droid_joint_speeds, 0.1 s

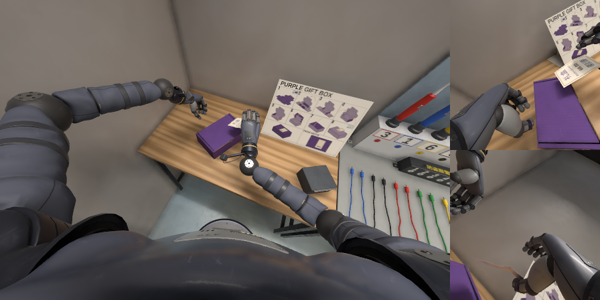R joints 18 18 -57 94 -77 -55 89, 587 -53 206, 89 -9 -46, 46 13 88, 60, tips 15 9 124, 21 84 125, 4 84 125, -12 85 122, -28 87 109. L joints 80 42 -101 79 93 -32 13, 631 165 188, -11 -23 -97, -90 43 0, 21, tips 15 -29 124, 21 -64 125, 4 -65 125, -12 -60 122, -28 -64 109. Torso joints 826. Base. Head 5 59. Camera 118 6 722, 52 4 -86, 9 -100 0

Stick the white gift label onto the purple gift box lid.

[0.18, -0.55, -0.08, -0.65, -0.24, -0.17, -0.04, 0.38, 0.000, 0.000, 0.000, 0.000, 0.000, 0.000, 0.000, 0.000, 0.000, 0.000, 0.000, 0.000, 0.000, 0.000, 0.000, 0.00, -0.01, 0.00, -0.01, 0.01, 0.00, -0.01, 0.87, -0.002, -0.015, -0.001, 0.000, 0.012, 0.000, 0.000, 0.013, 0.000, 0.000, 0.018, 0.000, 0.000, 0.015, 0.000, 0.000, 0.000, 0.000, 0.00, 0.00, 0.00]
